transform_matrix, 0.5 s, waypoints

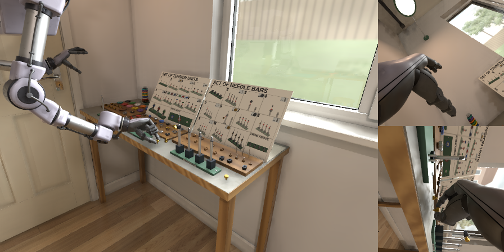R 324 -343 29, 26 -80 -54, 96 16 23, 3, tips 15 33 124, 21 59 125, 5 44 69, -12 41 61, -27 39 55. L 289 257 330, 92 -15 -37, -34 20 -92, 96, tips 15 12 123, 26 -105 124, 5 -106 125, -16 -106 122, -40 -102 103. Base. Camera -230 -1058 434, 69 64 -35, 68 -73 1
right matrix: 0.096 0.961 0.261 0.324 0.581 0.159 -0.798 -0.343 -0.808 0.228 -0.543 0.029; gripper: 0.003; thumb: 0.015 0.033 0.124; index: 0.021 0.059 0.125; middle: 0.005 0.044 0.069; ring: -0.012 0.041 0.061; little: -0.027 0.039 0.055
left matrix: -0.208 -0.339 0.917 0.289 -0.969 0.202 -0.145 0.257 -0.136 -0.919 -0.370 0.330; gripper: 0.096; thumb: 0.015 0.012 0.123; index: 0.026 -0.105 0.124; middle: 0.005 -0.106 0.125; ring: -0.016 -0.106 0.122; little: -0.040 -0.102 0.103
base: 0.000 0.000 0.000

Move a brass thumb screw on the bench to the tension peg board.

right matrix: 0.128 0.951 0.282 0.323 0.586 0.157 -0.795 -0.344 -0.800 0.267 -0.537 0.023; gripper: 0.000; thumb: 0.016 0.035 0.124; index: 0.021 0.056 0.125; ring: -0.011 0.041 0.061; little: -0.027 0.039 0.056
left matrix: -0.208 -0.341 0.917 0.289 -0.969 0.202 -0.145 0.257 -0.135 -0.918 -0.372 0.330
